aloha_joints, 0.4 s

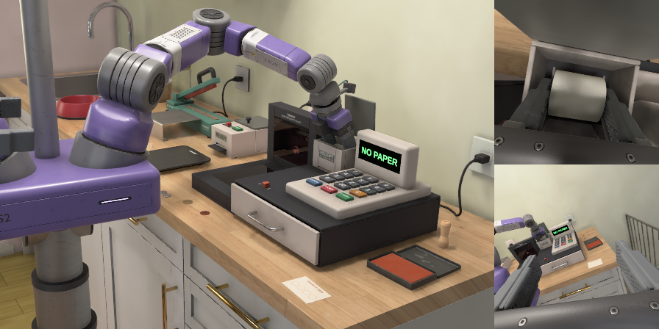R joints 14 26 -4 105 62 88 56, 430 -106 379, -1 100 -7, 98 -1 -18, 94. L joints -42 -63 -86 110 73 -69 79, 76 679 132, -5 42 -91, 99 11 0, 63. Torso joints 372. Camera 1289 -206 606, -84 43 -33, 45 89 2
[-0.734, -1.098, -1.505, 1.913, 1.279, -1.197, 1.375, 0.67, 0.247, 0.456, -0.075, 1.834, 1.074, 1.539, 0.971, 1.00, 0.372]

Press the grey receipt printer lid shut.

[-0.706, -1.051, -1.444, 1.913, 1.350, -1.220, 1.346, 0.67, 0.249, 0.457, -0.075, 1.833, 1.074, 1.541, 0.971, 1.00, 0.372]
